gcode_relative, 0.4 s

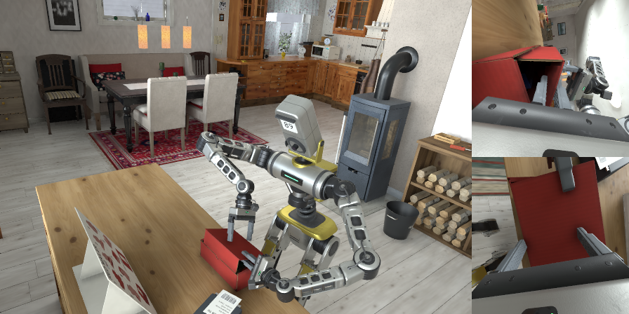R 390 -11 945, 37 32 -87, 93 -7 37, 101. L 451 79 943, -5 -100 -1, -36 1 93, 14. Base. Camera 1201 771 1795, -64 -66 -40, -74 67 6

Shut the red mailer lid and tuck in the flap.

T1 G91 G1 X0.2 Y0.3 Z0.2 A-0.2 B-0.4 C0.1 S101.5
T2 G91 G1 X3.1 Y68.2 Z3.7 A-0.1 B-0.2 C-0.1 S11.5
